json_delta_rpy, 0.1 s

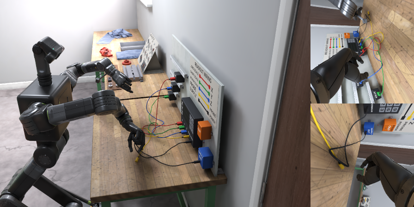R 443 -139 80, -9 -79 -61, 98 -19 10, 13, tips 15 27 124, 15 66 125, 6 43 74, -10 40 66, -21 39 59. L 375 329 191, 67 24 -70, -34 94 0, 20, tips 15 -22 124, 15 -71 125, 7 -44 74, -10 -41 66, -21 -39 60. Base. Camera 598 -1306 908, -4 89 -44, 100 3 -3

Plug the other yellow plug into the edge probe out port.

{"right": {"position": {"x": -0.1, "y": -0.5, "z": -0.7}, "grip": 0.14}, "left": {"position": {"x": 0.3, "y": -0.3, "z": 0.0}, "grip": 0.20}}
